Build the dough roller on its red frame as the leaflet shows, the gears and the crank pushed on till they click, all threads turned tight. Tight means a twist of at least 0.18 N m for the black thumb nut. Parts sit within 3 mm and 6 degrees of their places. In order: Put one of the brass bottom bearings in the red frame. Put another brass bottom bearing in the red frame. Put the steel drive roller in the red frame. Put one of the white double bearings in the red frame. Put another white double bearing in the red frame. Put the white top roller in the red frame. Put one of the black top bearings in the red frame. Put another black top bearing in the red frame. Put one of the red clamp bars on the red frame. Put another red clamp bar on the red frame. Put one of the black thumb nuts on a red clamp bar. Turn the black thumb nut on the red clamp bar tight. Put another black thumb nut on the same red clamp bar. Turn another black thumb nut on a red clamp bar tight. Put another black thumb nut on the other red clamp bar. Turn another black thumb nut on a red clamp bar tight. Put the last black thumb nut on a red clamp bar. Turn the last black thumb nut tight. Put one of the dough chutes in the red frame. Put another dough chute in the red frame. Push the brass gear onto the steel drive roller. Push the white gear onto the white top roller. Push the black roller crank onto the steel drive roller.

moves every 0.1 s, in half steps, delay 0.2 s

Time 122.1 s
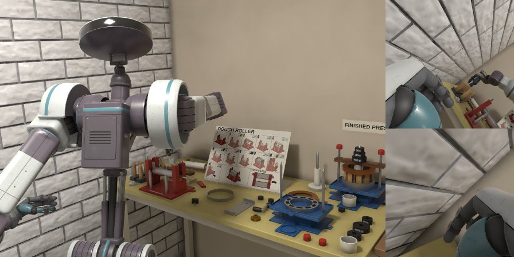C512 R453644793519594527508471595017t528531654i530584654m508554603e515561672 L342645607596505529529504404060t521482653i530402655m506402654e349607475

Rm500510513
Rm500511513
Rm500509511
Rm499506509
Rm500504508
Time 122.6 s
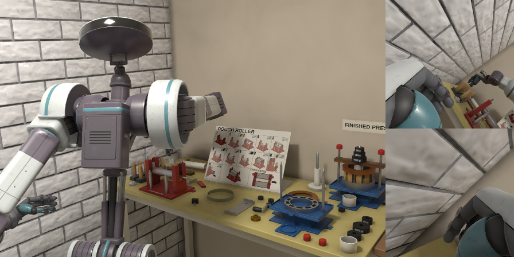C512 R453644793519594527508471595024t528531654i530584654m507569624e515561672 L342645607596505529529504404060t521482653i530402655m506402654e349607475

Rm500503507
R502500501493502507500m500503507
R503500502485504517500m500503507
R508502503475508525500m500503506
R510506504470508529500m500504506
